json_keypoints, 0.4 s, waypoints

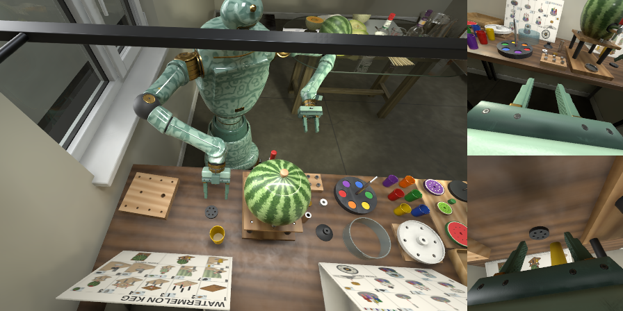R 609 -312 62, 51 -26 -82, 43 90 -1, 74. L 479 247 96, 87 -39 -32, -42 -91 -2, 44. Base. Camera 958 -394 877, -51 23 -83, 40 92 1
{"right": {"points": [547.9, -281.1, 160.9, 589.1, -354.3, 63.1, 629.7, -269.4, 61.9]}, "left": {"points": [375.0, 293.8, 134.0, 465.5, 217.9, 95.4, 492.3, 276.4, 96.6]}, "base": [0.0, 0.0, 0.000]}

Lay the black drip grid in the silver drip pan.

{"right": {"points": [584.9, -321.5, 158.3, 626.4, -394.9, 60.7, 667.0, -309.9, 59.6]}, "left": {"points": [375.1, 293.9, 133.8, 465.6, 218.0, 95.3, 492.3, 276.5, 96.6]}, "base": [0.1, -0.1, -0.001]}
